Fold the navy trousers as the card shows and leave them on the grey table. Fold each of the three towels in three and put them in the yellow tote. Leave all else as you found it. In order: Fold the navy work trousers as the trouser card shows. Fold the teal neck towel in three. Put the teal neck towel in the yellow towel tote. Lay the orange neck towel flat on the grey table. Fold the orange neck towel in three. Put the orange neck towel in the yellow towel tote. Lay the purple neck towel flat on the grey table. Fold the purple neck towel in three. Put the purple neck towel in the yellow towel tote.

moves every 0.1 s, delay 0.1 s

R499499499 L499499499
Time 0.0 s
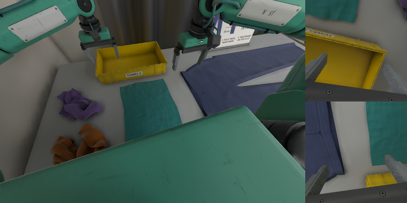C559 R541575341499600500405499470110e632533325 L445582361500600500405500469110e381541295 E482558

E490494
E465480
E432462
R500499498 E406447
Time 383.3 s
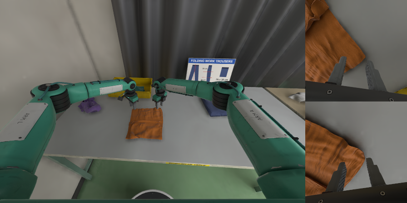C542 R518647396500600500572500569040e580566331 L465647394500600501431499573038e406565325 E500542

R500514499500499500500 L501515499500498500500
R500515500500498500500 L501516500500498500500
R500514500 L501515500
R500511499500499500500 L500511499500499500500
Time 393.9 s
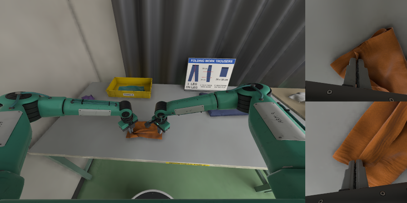C542 R516654343500600499433500574002e601565326 L467654345500600500570500571003e385567315 E500542

L500499499
R500499499500500500512 L500499499500500500511
R502499498 L498499498
R503499496501500500518 L497498496500500500517
R504498495 L496498495
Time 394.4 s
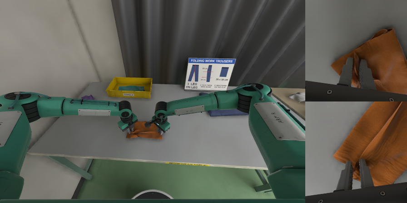C542 R517654342500600499433500574028e602565326 L466654344500600499570500571028e384567314 E500542

R505497494500500500500 L496498494
R505497494 L496497495
R505496495 L496496495
R503495497 L497495496
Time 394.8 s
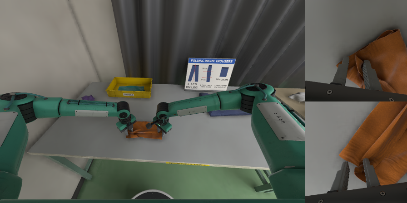C542 R519652340500600499433500574028e604564325 L464653342500600499570500571028e382566312 E500542

R501493498 L499493498
R500490499 L500489499
R501486499500500500503 L501486499500500500503e499492500
R501483499 L501483499e499490500
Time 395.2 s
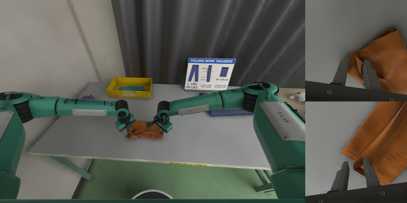C542 R519649340500600499433500574031e605562325 L464649342500600499570500571030e381564312 E500542

R500482499 L500482499e499489500
R500486499500503500500 L500485499500497500500
R500490499500507500500 L500489500500493500500
R500492501500511500500 L501492501500489500500
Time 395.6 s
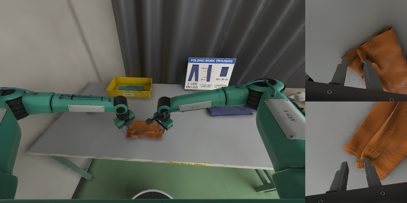C542 R519642340499600499436500577031e606559325 L464643342501600500567500575031e380560311 E500542

R500494503500514500504 L501494502500486500504
R501495504500515500500 L501495504500484500500
R501495505500515500506e497495501 L501495505500484500500
R500495506501515500500e498497501 L502495505500485500500
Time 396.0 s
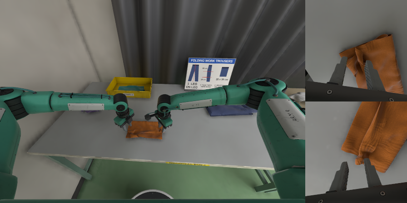C542 R519641342499600499455500589031e606558325 L464641344501600500548500588035e381560312 E500542

R499495507501515500508e497499501 L502495506500485500503
R500497507500515500500 L502496507500484500500
R500496509500515500500 L502495508500484500500
R500497509500515500500 L502496508500485501500
